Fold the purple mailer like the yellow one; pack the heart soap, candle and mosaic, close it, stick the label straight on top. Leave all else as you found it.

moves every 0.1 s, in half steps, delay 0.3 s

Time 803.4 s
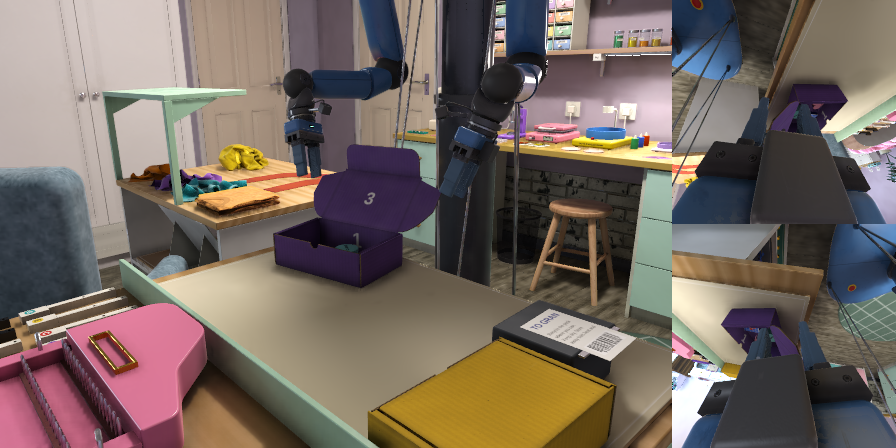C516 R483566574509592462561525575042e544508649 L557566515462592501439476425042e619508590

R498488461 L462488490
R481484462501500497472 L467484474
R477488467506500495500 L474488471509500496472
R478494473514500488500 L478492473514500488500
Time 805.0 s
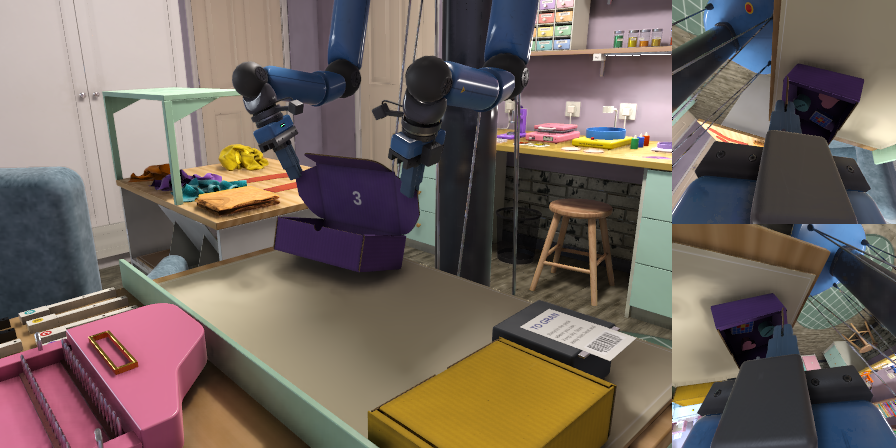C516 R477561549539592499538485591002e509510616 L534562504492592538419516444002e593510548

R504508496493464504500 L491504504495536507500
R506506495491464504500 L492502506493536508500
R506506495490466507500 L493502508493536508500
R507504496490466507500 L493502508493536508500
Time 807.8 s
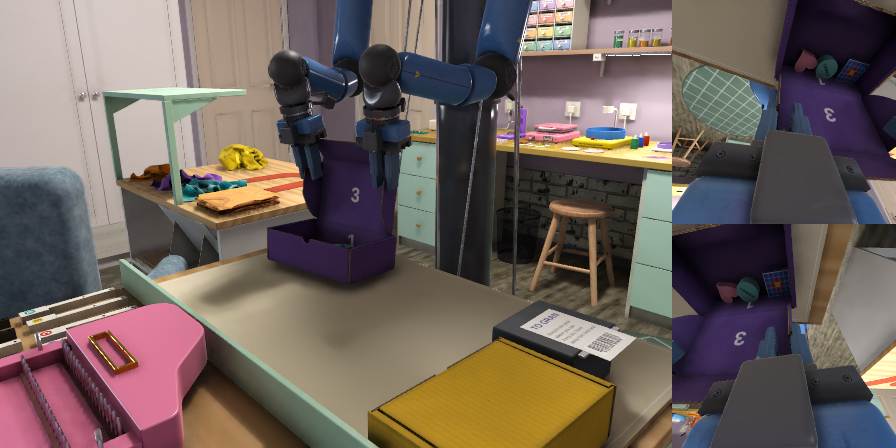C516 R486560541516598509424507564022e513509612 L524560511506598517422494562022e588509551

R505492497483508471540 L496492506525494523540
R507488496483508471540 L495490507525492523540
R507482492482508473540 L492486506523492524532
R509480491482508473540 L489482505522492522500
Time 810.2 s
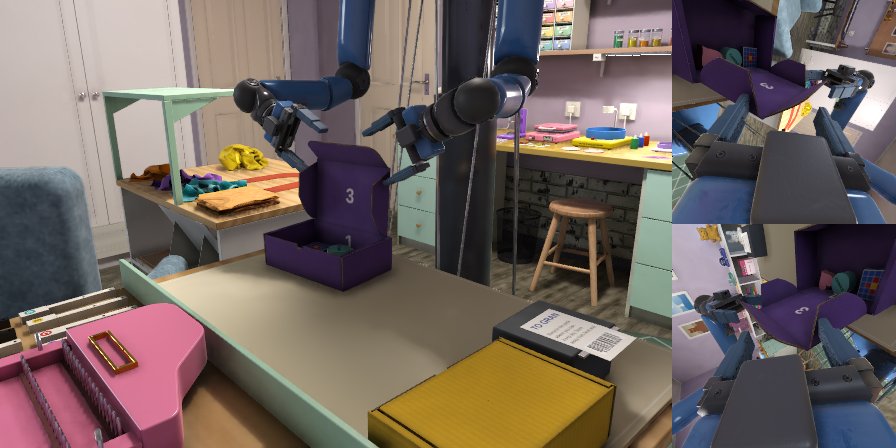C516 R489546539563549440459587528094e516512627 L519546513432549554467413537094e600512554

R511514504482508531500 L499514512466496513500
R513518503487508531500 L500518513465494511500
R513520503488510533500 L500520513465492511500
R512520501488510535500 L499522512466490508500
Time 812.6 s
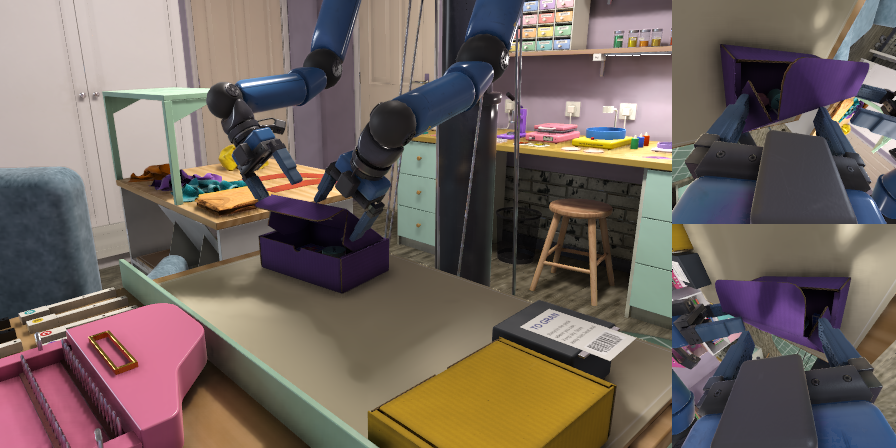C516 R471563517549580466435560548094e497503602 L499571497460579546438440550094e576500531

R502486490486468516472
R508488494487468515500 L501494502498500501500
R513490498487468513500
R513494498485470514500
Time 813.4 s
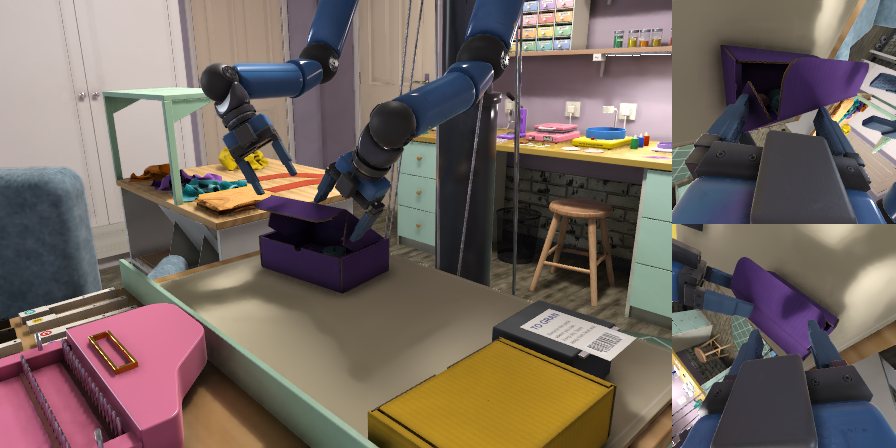C516 R470557511546585472412547497066e494499595 L499571496460579546437440550094e576500531

R523500497487468513500
R522500495485468514500
R524500495486468516500
R530502494487468515500
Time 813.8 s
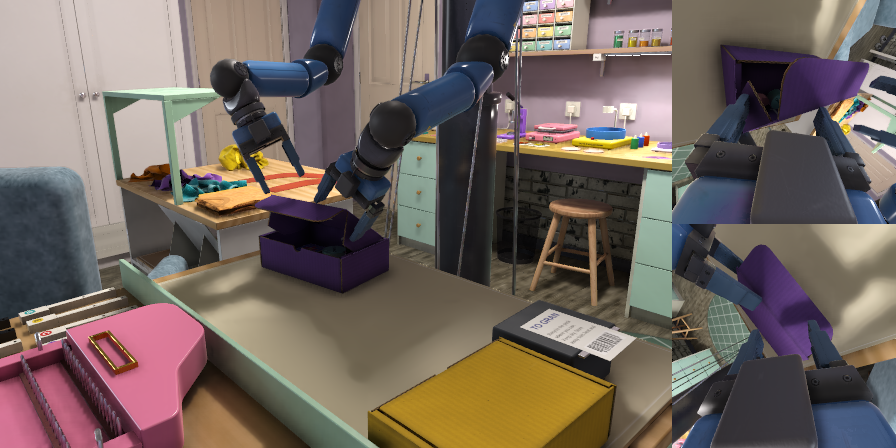C516 R474556510543587475411535470066e497500595 L499571496460579546438440550094e576500531

R534504492487468513500
R536506491485468514500
R535504489485470514500
R532504493488474513500
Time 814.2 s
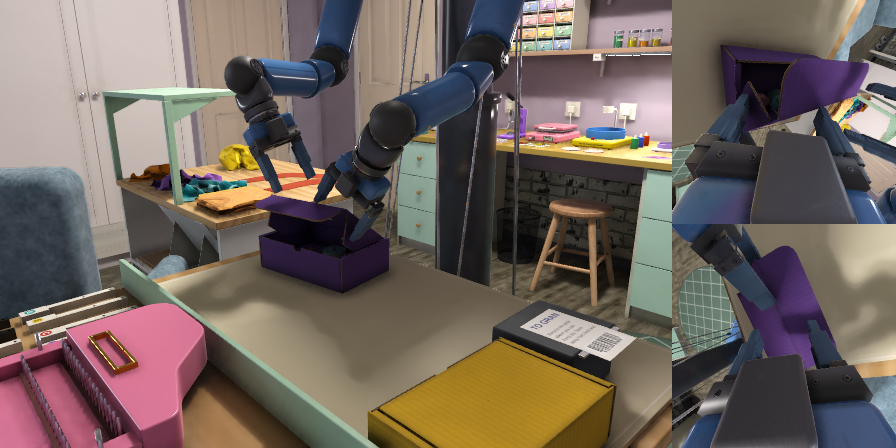C516 R480557509539589476419521446066e500501596 L499571496460579546438440550094e576500531

R526504494491480509500
R514502497496490504500
R505500502
hold
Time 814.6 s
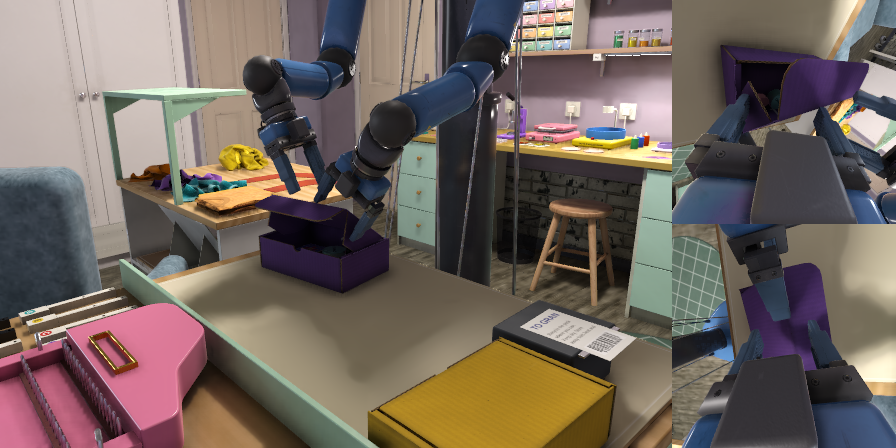C516 R487558506535590475431507428066e504503596 L499571496460579546438440550094e576500531

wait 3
L498494501
hold
R501500502
hold
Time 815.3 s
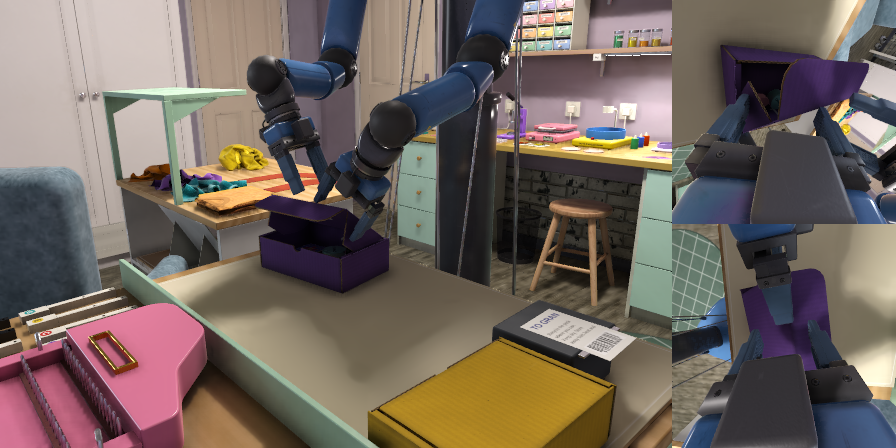C516 R488558506535590475433506426066e505503596 L499571496460579546438440550094e576500531

hold
R489514492497498504500
R479528479494498505500
R483530484494500505500
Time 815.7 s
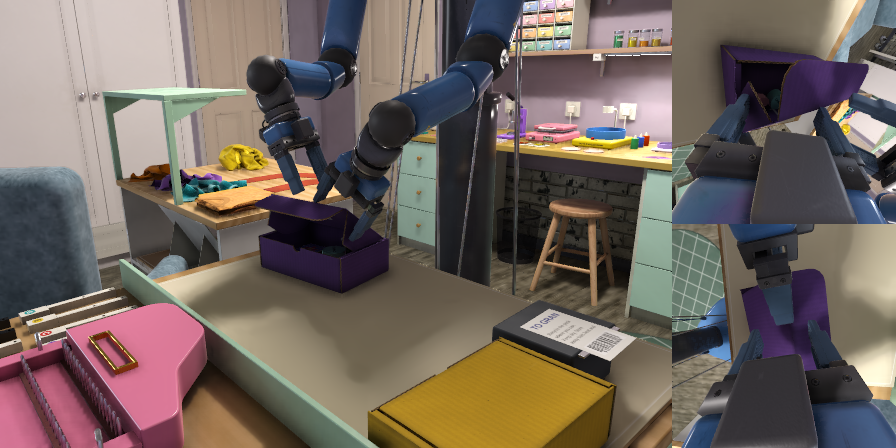C516 R487558505535590475433506426066e505503596 L498571496460579546437440550094e576500531

R492526493 L501492502
R498516501 L508472503
R502504504498500501500 L517452503494498501466
L532462511486496503500
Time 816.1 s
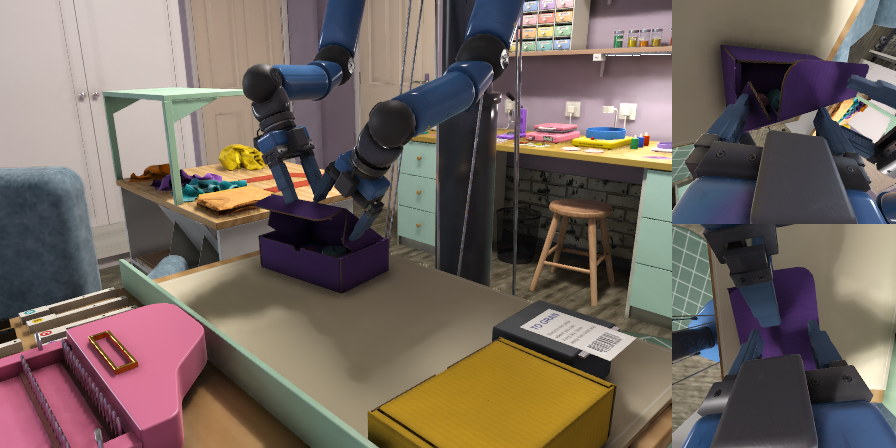C516 R484562502533591473433501425066e503501594 L498571496460579546437440550094e576500531

L547480523479494504500
L553492534472492503500
L547502544468490503500
L536514554467488505500
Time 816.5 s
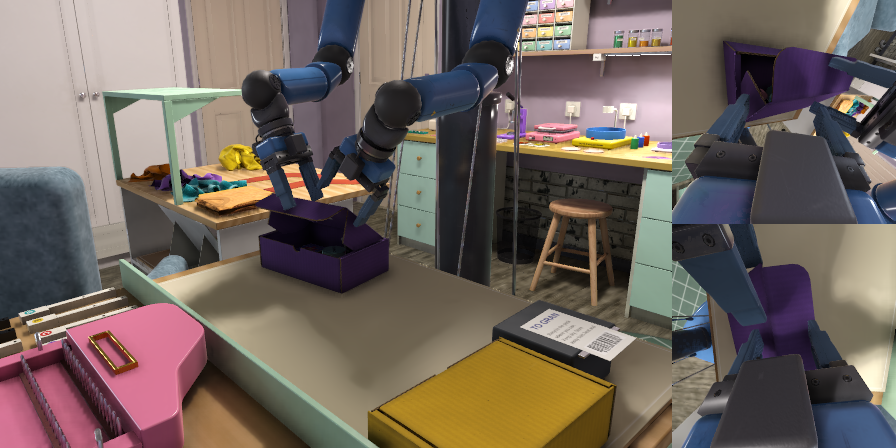C516 R483564501532590472433501425066e503501593 L501564496459581542437442551094e582504537

L522526563467488505500
L514534567464488505500
L508536570464488505500
L503542572467490505500
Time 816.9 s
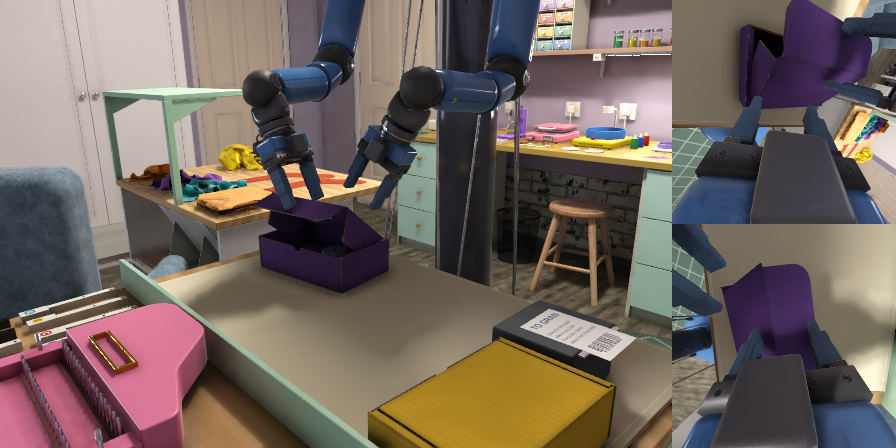C516 R483564502532591472433500425066e503501593 L511563504455587521435452559061e598512556

L497550571469490505500
L488562562475492504500
L475578548486496503500
L470578533
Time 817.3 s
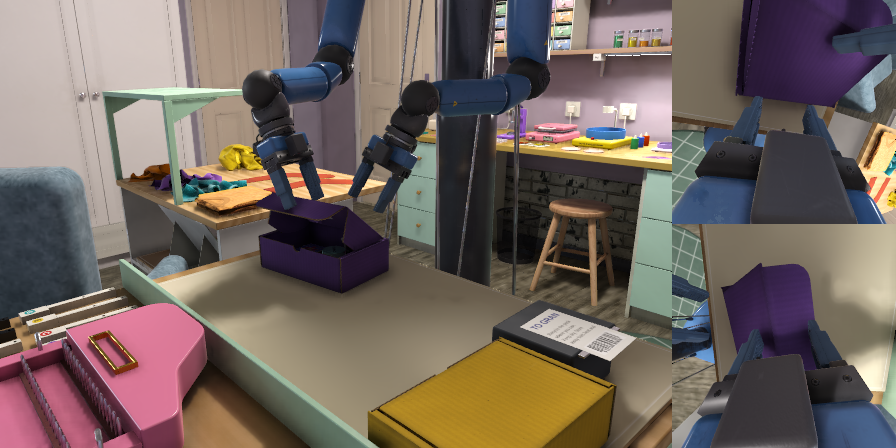C516 R483564502532590472433500425066e503501593 L513571520451587490430468564060e614512569

L474562520
L479542508
L482522496
R504502503504500498500 L487510491
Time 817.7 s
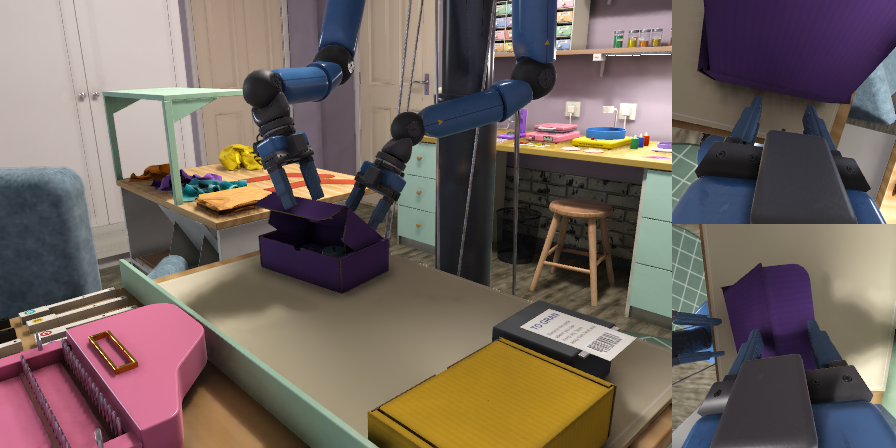C516 R484564502532591472433500425066e503501593 L509585530450583477428475565060e614512567

R504508504508500494500 L493504495
R506514508513500489500
R508514507515500486500
R509510509513500487500
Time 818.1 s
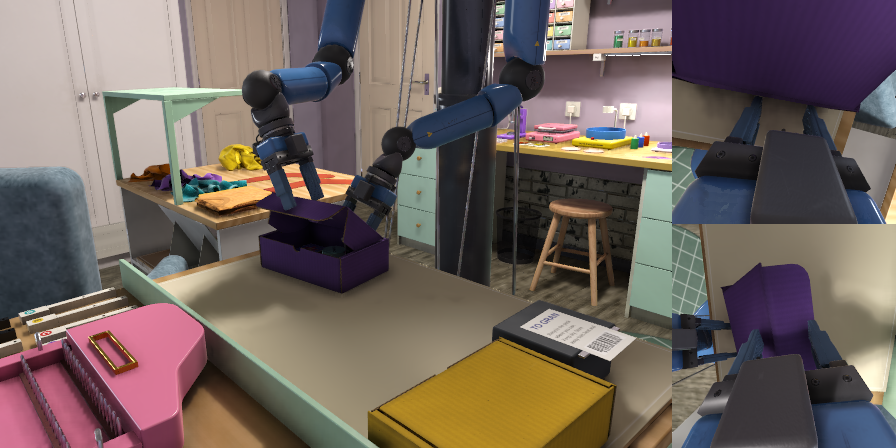C516 R483565502533591473433502425066e503501593 L504593530450583477428474565060e608512565

R513512513509500491500
R518514518
R521514523496500504500
R518512522489500510500
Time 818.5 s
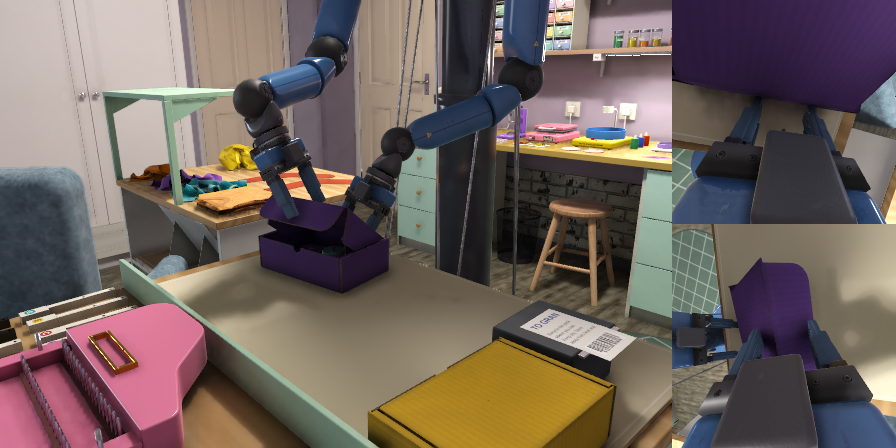C516 R485568503542589483434516426066e499496586 L504593529450584477428474565060e608512565

R515508517486500512500
R513508512
R508516507503500496500
R501516497511500490500
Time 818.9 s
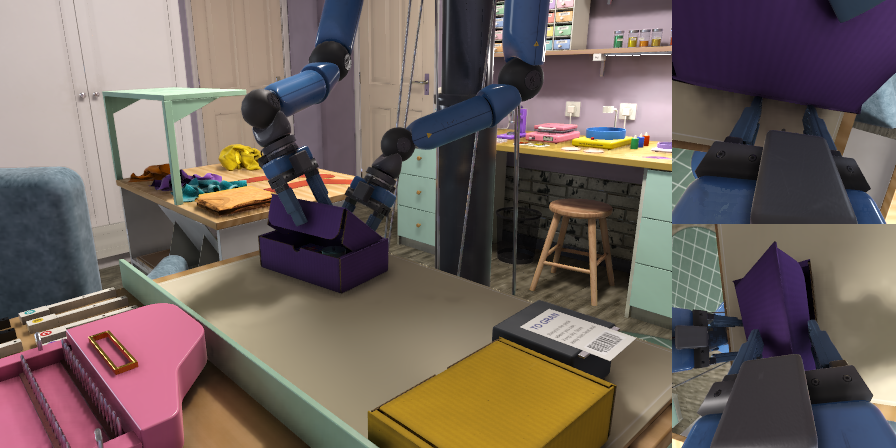C516 R488573507540590482434515426066e502500591 L504593529450584478428474565060e608512565

R494508487511500490500
R493500486505500493500
R494498487497500499500
R494500492488500508500
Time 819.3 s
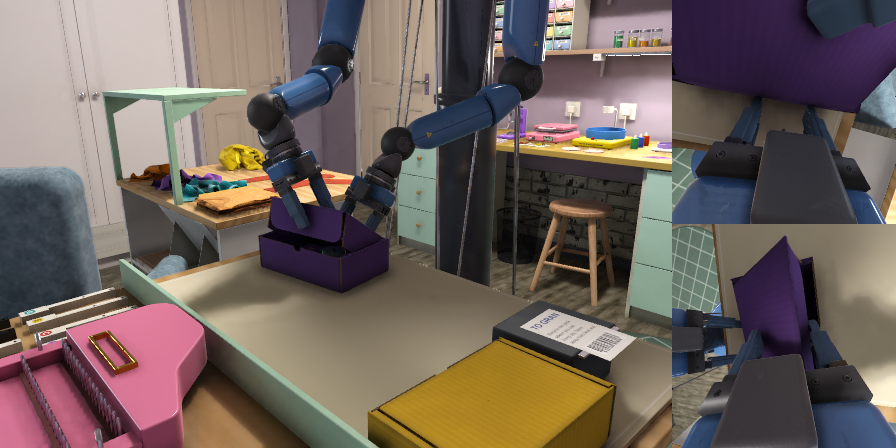C516 R489575508541589482434515426066e502500591 L504593530450584477428474565060e608512565

R496504496479500517500
R498510501478500522500
R497510499478500522500
R496510496479500520513
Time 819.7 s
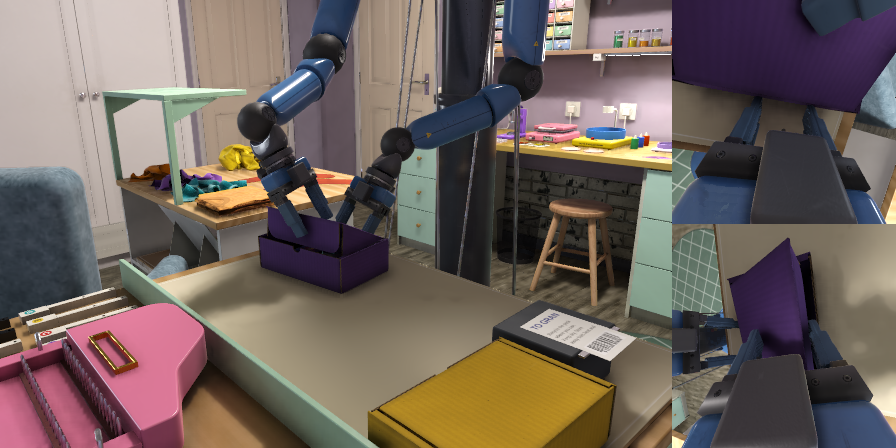C516 R488578506544588485435520427067e499495586 L504593529450584477428474565060e608512565

R492516493485500514500
R490520489
R491520487495500503500
R494508487497500499500
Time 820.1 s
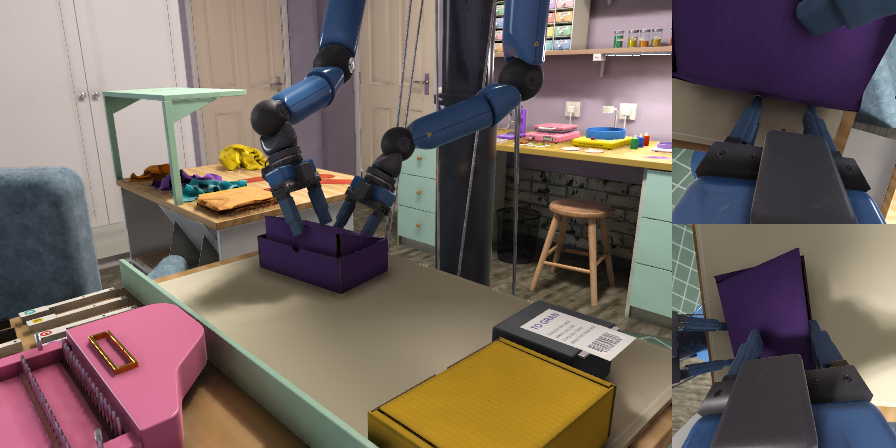C516 R487579505532591473433501425068e504501594 L504593529450583477428474565060e608512565

R497504495
R502504504498500501500 L505498506
R502504504 L515490508
R502500504 L526480512
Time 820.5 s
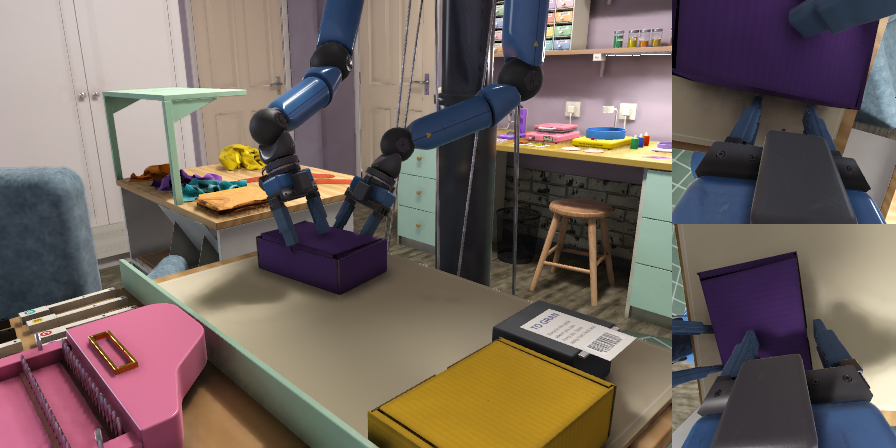C516 R484583502532590471433500425080e502499590 L504593529450584477428474565060e608512565

R503488505 L538472512
R504474509497498504500 L543468514
R505454520 L538472514
R505444533498500501500 L530478514
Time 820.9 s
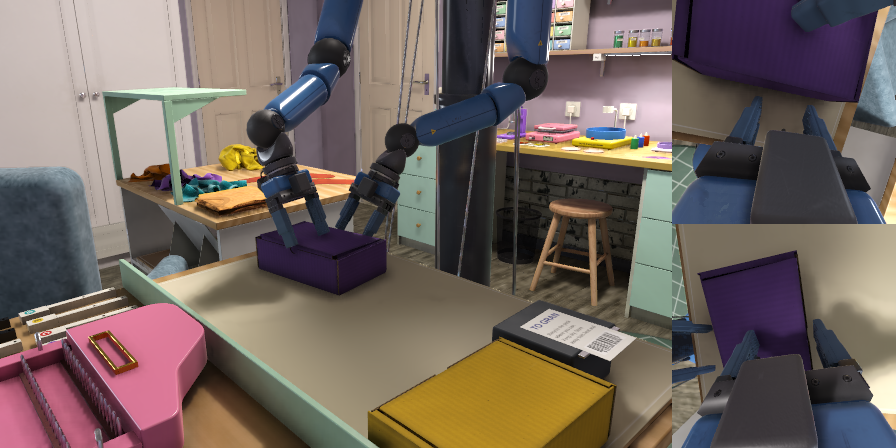C516 R484583502533590472433502426080e501498588 L507590530450583477428474565060e612512566

R505454536 L517488512
R502470530500500500500 L505498506
R500488518 L501504502500500500500
R501498506
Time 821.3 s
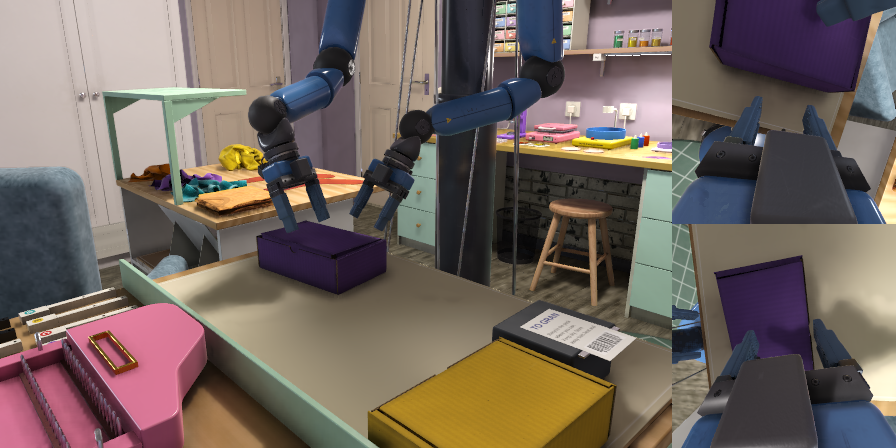C516 R485577505532591472434500425080e504503597 L514584532450584478428474565060e622511569

hold
hold
hold
hold
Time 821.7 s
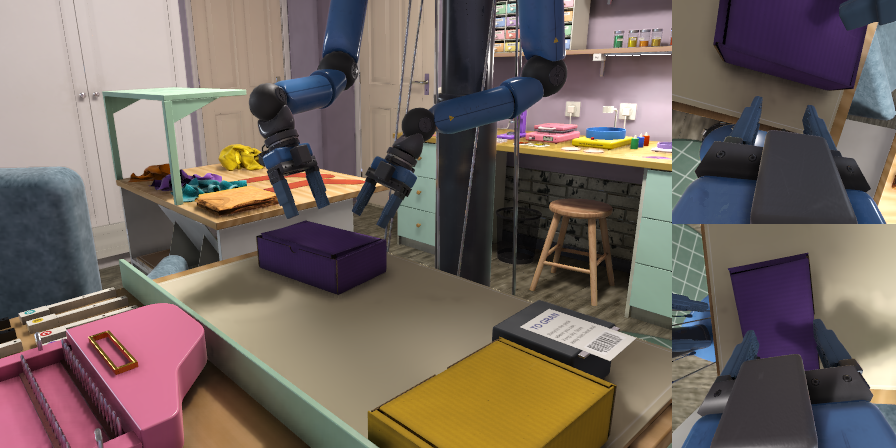C516 R485571510532590472433500425080e506505601 L516583533450584478428474565060e622511569

L502502508
L502502508
L501502506
hold
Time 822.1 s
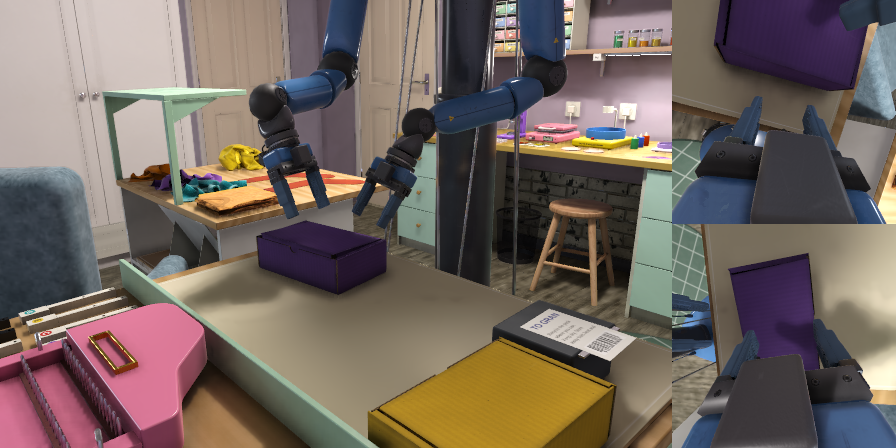C516 R485571510532590472433500425080e506505601 L516583532450584478428474565060e622511569

hold
R501516488494502505500
R497530472488502513500
R498534470488502513500
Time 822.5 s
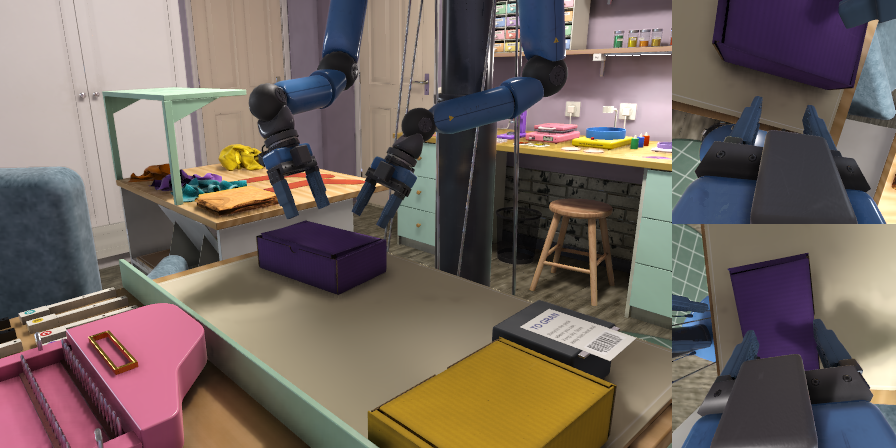C516 R485571510532590472433500425080e506505601 L516583533450584478428474565060e623511569

R499530476490502507500
R499526485498502501500
R499520494508502494500
R500514496509500491500
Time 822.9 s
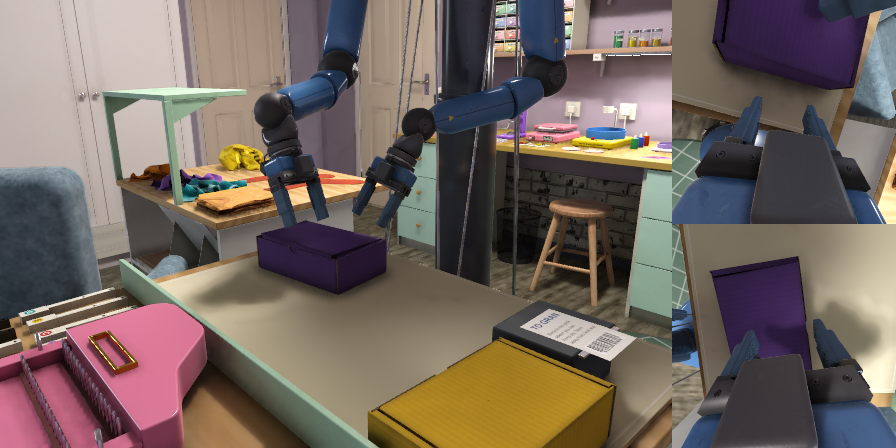C516 R484576505526590466433492426080e506504599 L516583533450584478428474565060e623511569

R497508495506500490500
R498508496
R499508498
R499508498 L498504496
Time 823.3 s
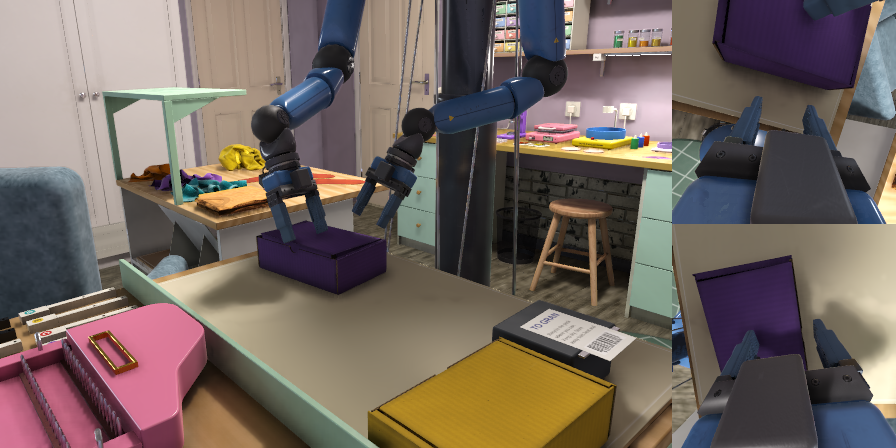C516 R483582502529590468432496427080e503500592 L516583533450584478428474565060e623511569

R499504498 L493504490
R500492500
R503478505495498507500
R506464521497498504500 L499500503
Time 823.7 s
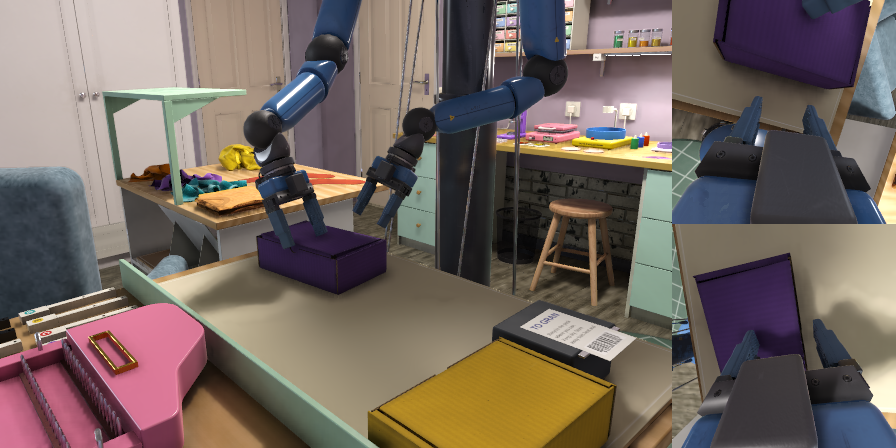C516 R483583501533590472432503427080e499495586 L516583533450583477428474565060e622511569

R509448536
R507446537 L504500507
R505458533
R502478521
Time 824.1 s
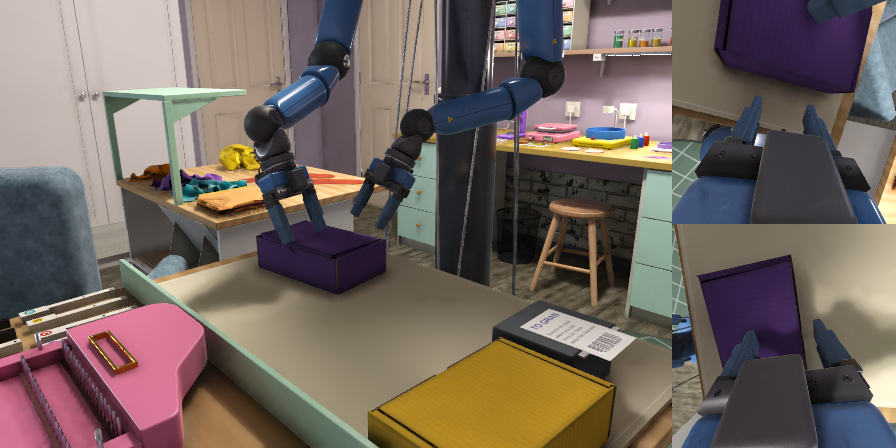C516 R483580503532591472432502427080e502500591 L515584531450584478428474565060e621511569

R500496509
R501502502
hold
R504500503501500502460
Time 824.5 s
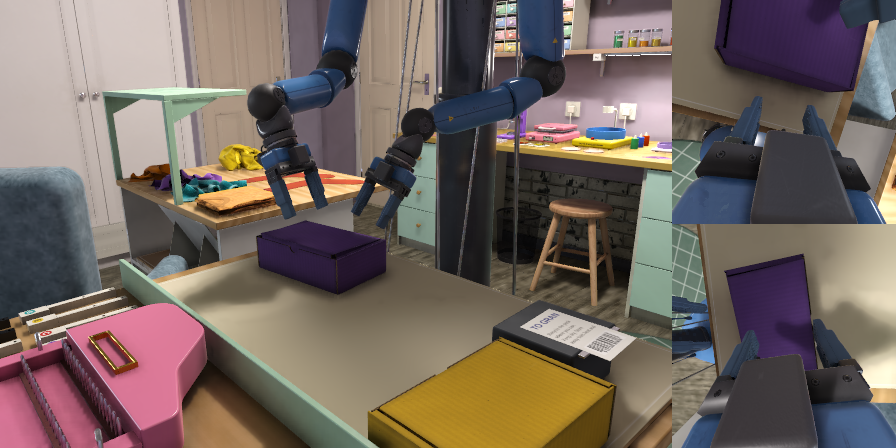C516 R484571509531590471432500427080e505504600 L515583532450583478428474565060e621511569

R497502504497502508460
R489504501492502515460
R483510497488502521500
R475514495488502529460
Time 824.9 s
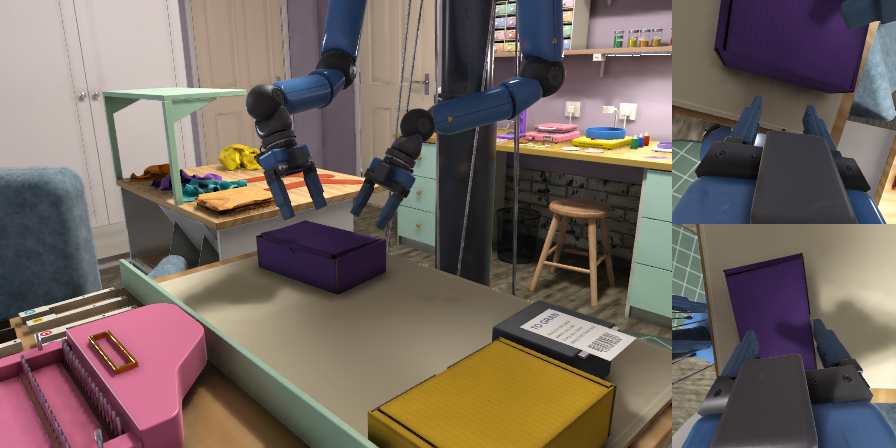C516 R483571509531591472432501427080e505504600 L515583531450584478428474565060e621511569

R472514494485502532460
R475512495485504532460
R476514496486504530460
R478518496487502527500
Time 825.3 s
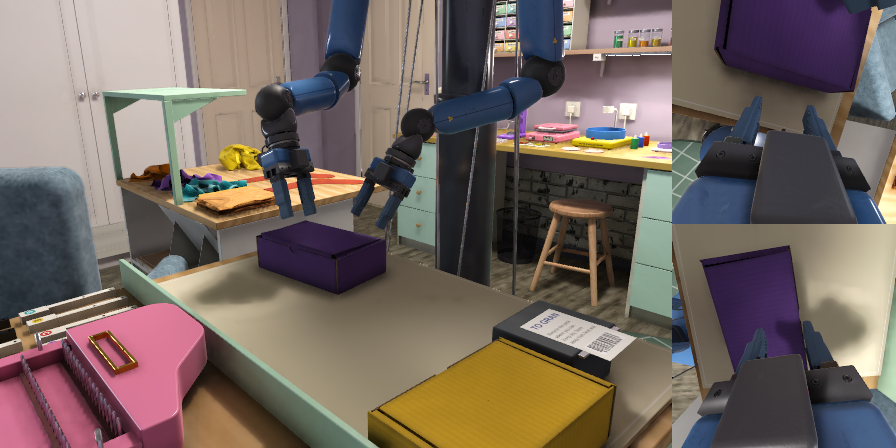C516 R479573508516592465432484428046e508506604 L515583532450584478428474565060e621511569

R487526500489502519500
R496532502494500510500
R499532503
R501524502
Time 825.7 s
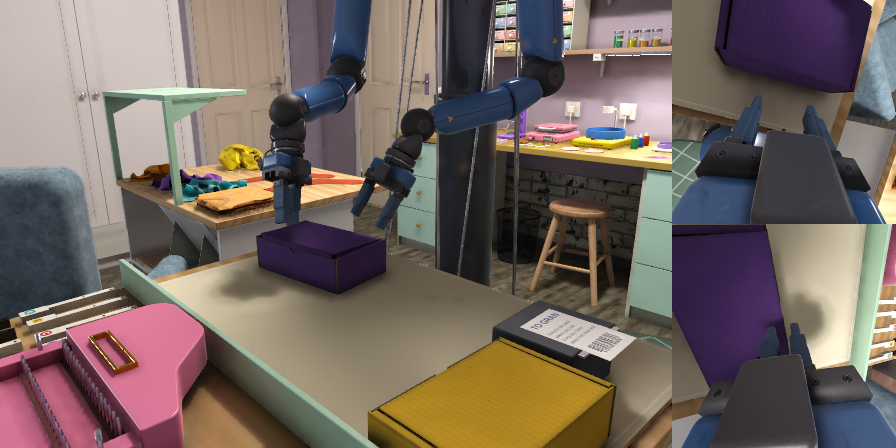C516 R473576506495589455437462433013e512508608 L515583532450584478428474565060e621511569

R502518504
R504522504
R504522504
hold
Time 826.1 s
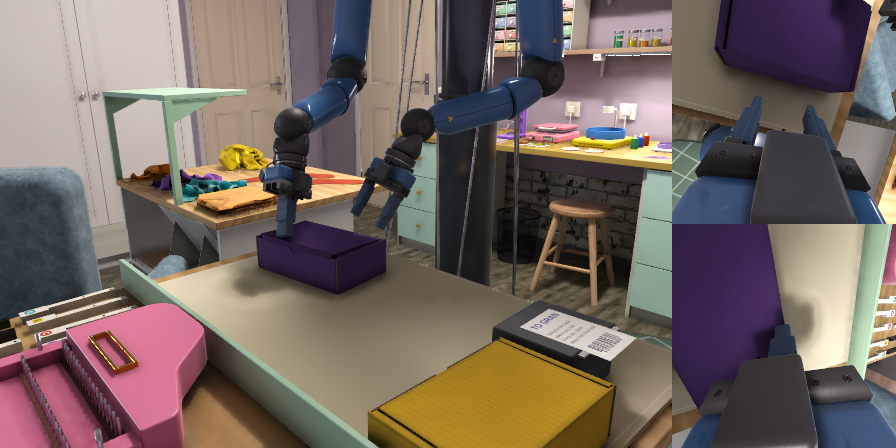C516 R472582506491587452439457434000e512508608 L515583532450584478428474565060e621511569

hold
hold
hold
L497504499
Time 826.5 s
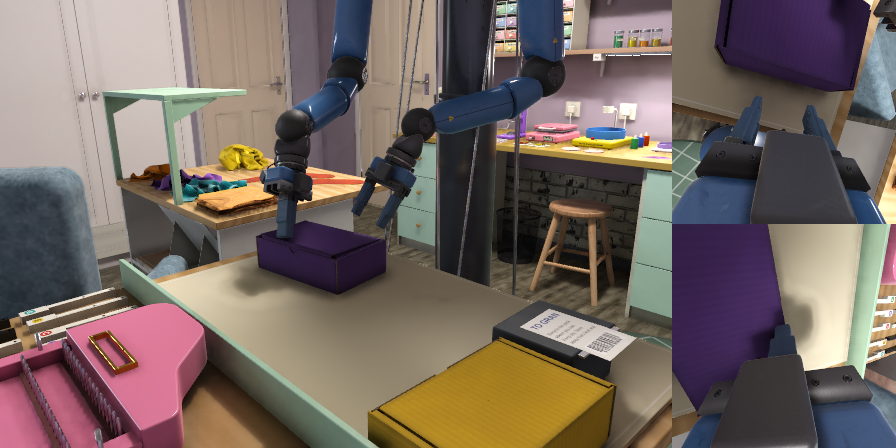C516 R472583506490587451439456434000e512508608 L515583532450583477428474565060e621511569

L496504497
hold
hold
hold
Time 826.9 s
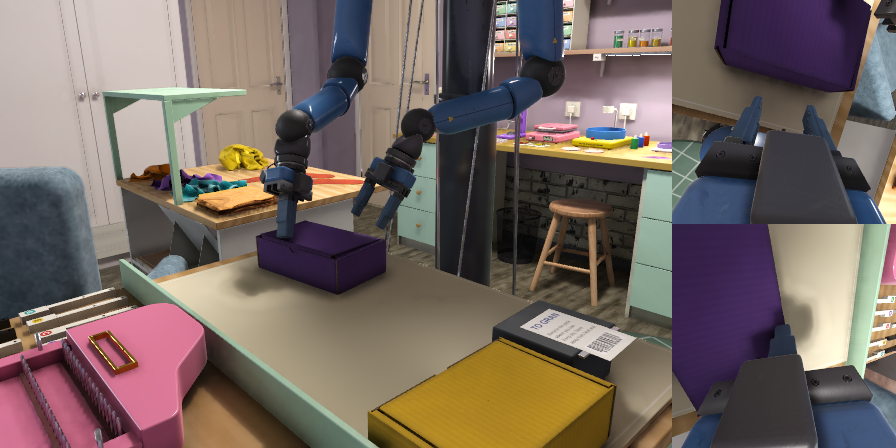C516 R472583506490587451439456434000e512508608 L515583532450583477428474565060e621511569

R502494508 L508486480497502499500
R499466516497498495540 L517466458495504498500
R491452536486492489540 L527450442493504499500
R486454561475484486540 L533440432492504497460
R483460573470482486540 L521442422489504496460
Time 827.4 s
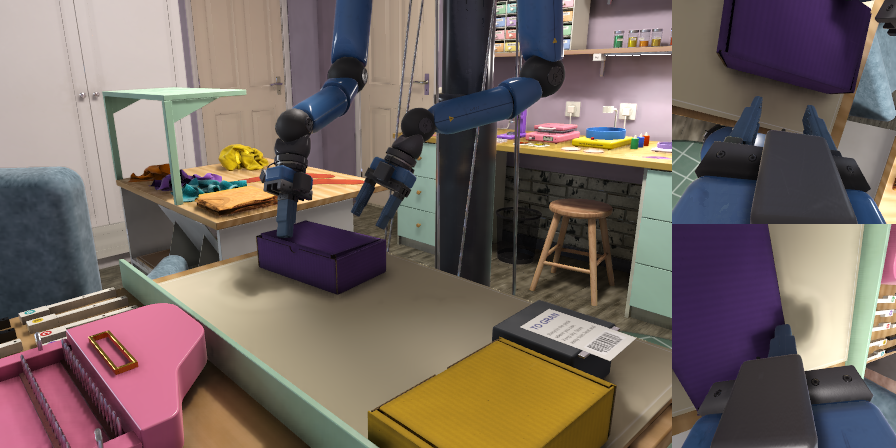C516 R472582507490587452439457434000e512509609 L516582529450583477429475565060e621511570

R480462577468482485540 L503452413489506496460
R479466573468482485527 L487462403490506498500
R480468566470482486500 L479470401492504497460
R482472558476484488500 L479476414492504497470
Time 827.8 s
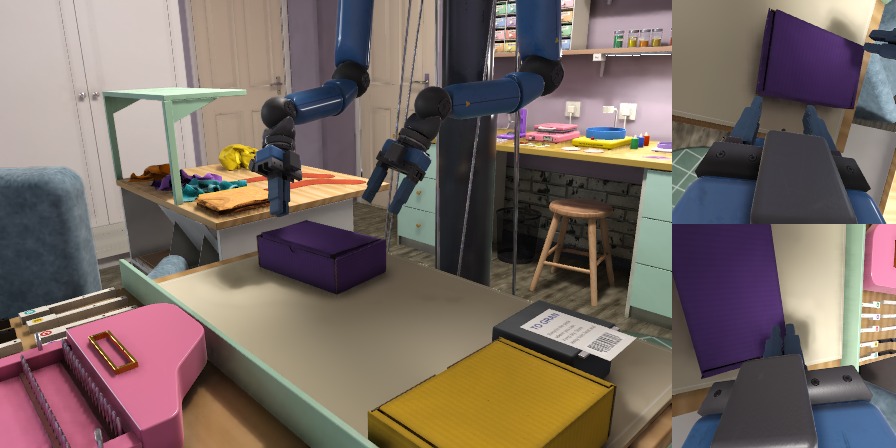C516 R469573515501581441441453435008e515511622 L520571516450583475431479569060e621511574

R488478547481488489500 L486482436492504497500
R496488529488494495500 L495490469
R502496513495498498500 L502496495
hold
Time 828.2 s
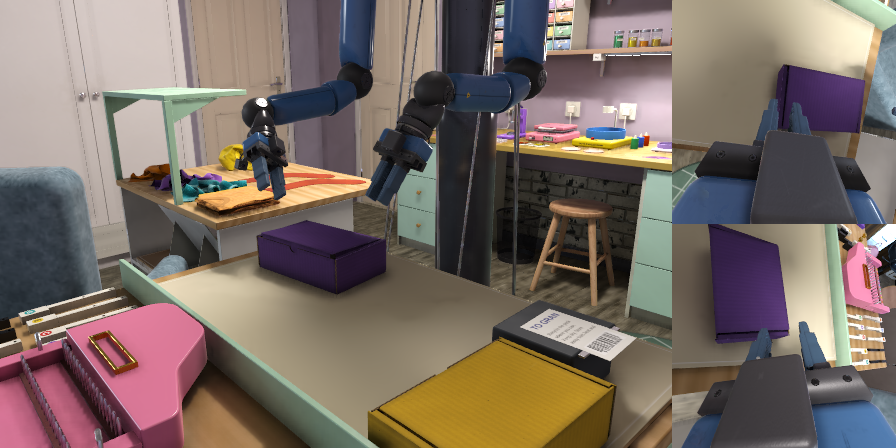C516 R464564532520563424444444439042e518512629 L517562493450582471434485573013e609512567

L502502504
hold
hold
hold
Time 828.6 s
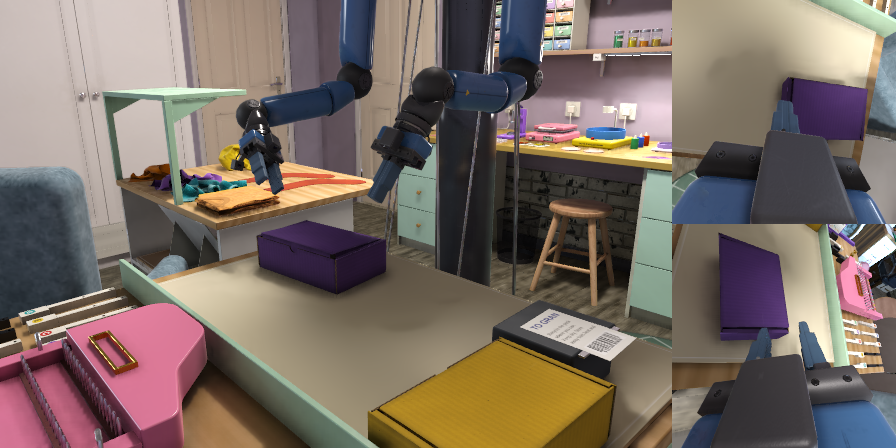C516 R463563535523558422444442441042e517512629 L516560488451582470434487574000e606512565

hold
hold
hold
hold
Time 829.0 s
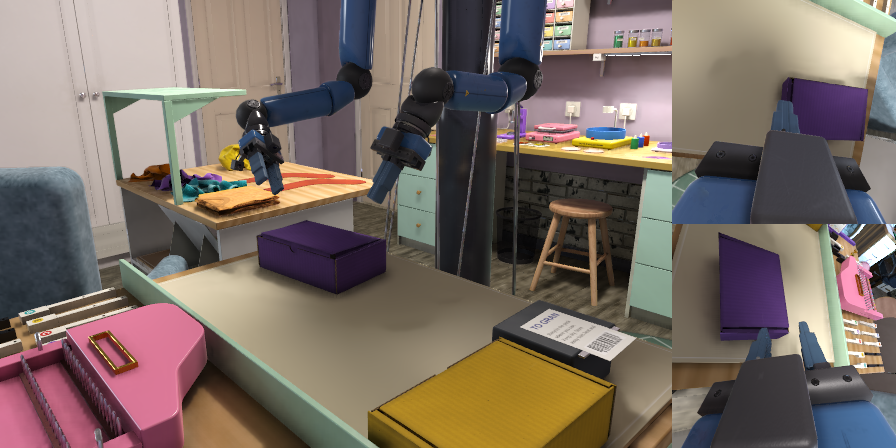C516 R463563535523558422444442441042e517512629 L516561488451582470434487574000e606512565

L502500504
L504500504
hold
hold
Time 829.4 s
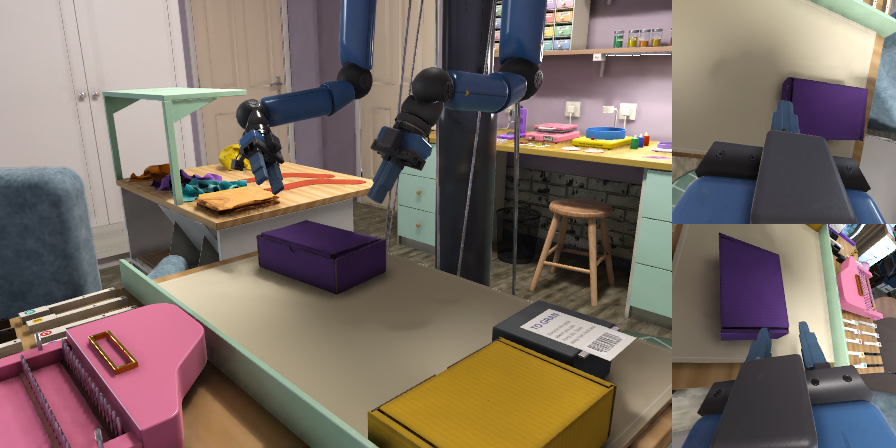C516 R463563535523558422444442441042e517512629 L516561489451582470434487574000e606512565

hold
R502504504 L501506502
R501514502e469510478 L501516502e473512473
R501528502e469526478 L501528502e473530473
R501540502e470536477 L502540504e473540473
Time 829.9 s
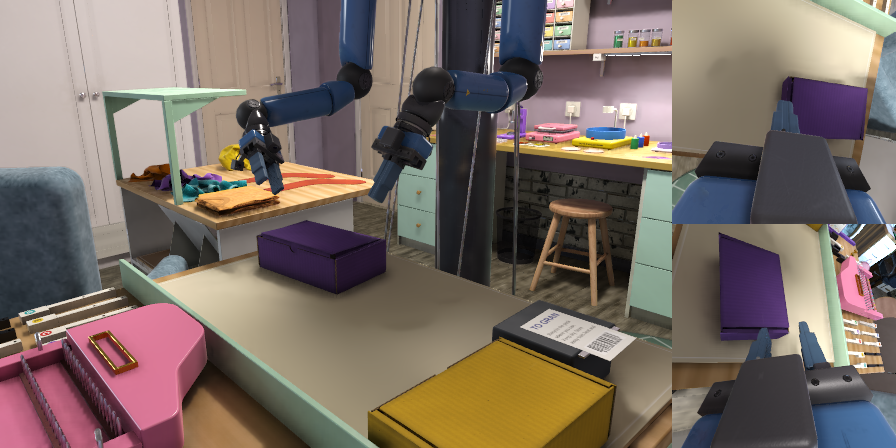C516 R463563535523558422444442441042e517512629 L516560489451582470434487574000e607512565

R502550504e469538478 L501550502e473540473
R502550504e469536478 L501550502e473540473
R501546502e469536478 L501546502e474540475
R503540501e470536477 L502542504e474540475
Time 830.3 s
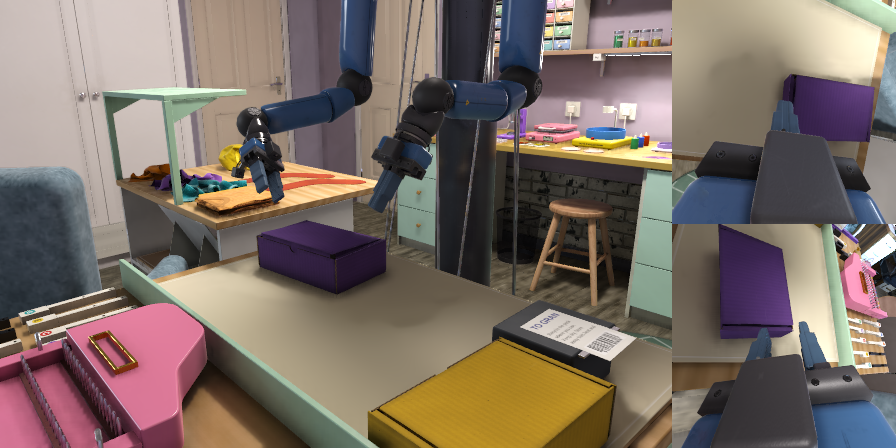C516 R463569535523558422444442441042e517518629 L516566489451582470434487574000e606518565

R504538503e471536479 L504540503e474540475
R502540504e471536479 L504540503e474538475
R502540504e471536479 L502540504e474538475
R501538502e471536479 L502540504e474538475
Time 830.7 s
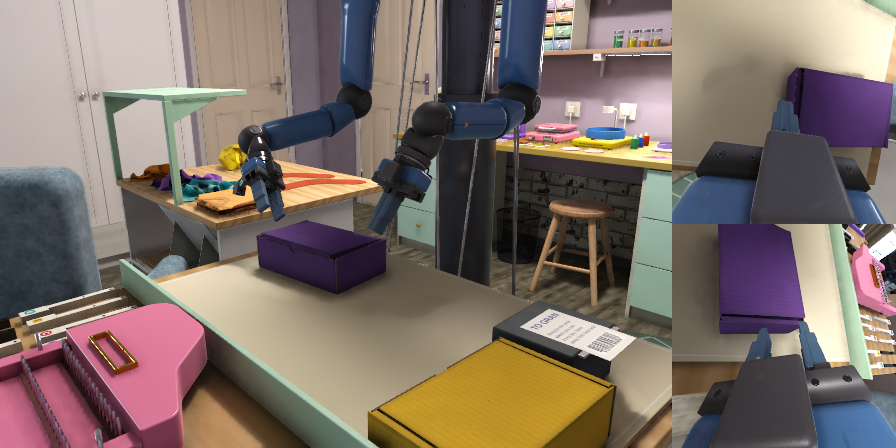C516 R463579535523558422444442441042e517527629 L516577489451582470434487574000e606527565

R501538502e471536479 L501540502e474538475
R502536504e472536480 L501536502e475538477
R502526504e475536481 L501526502e475538477
Re475520481
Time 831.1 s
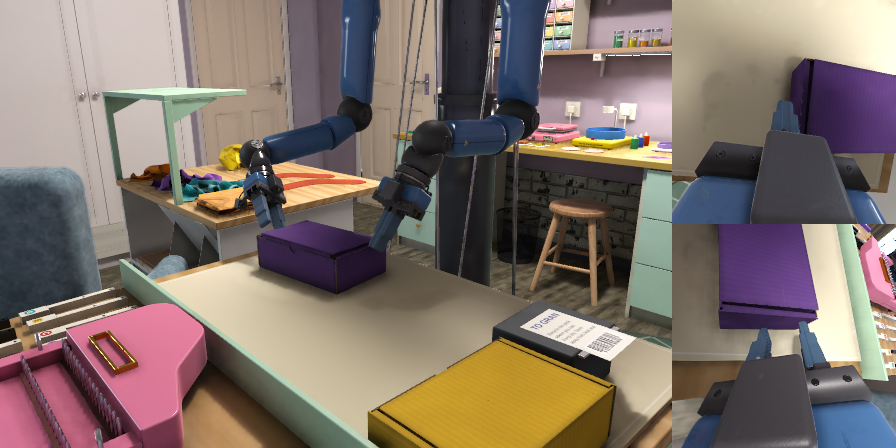C516 R463587535523558422444442441042e517535629 L516584489451582470434487574000e606536565

hold
hold
R504504503
hold
